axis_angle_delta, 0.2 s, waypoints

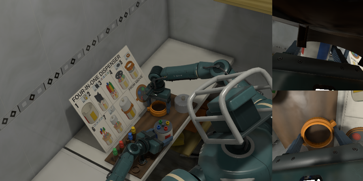R 612 -169 33, 1 1 -100, 92 39 1, 87. L 474 -66 38, 13 -94 -33, 99 14 0, 79. Base. Camera -467 706 1450, 60 -42 -68, -64 -76 -9

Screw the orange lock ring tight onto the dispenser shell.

right position: -1.9 1.4 3.4; rotation: -0.05 0.00 1.00 10.0; gripper: 8.0
left position: 0.0 0.0 0.0; rotation: -0.39 0.91 -0.15 0.1; gripper: 7.1
base: 0.0 0.0 0.0
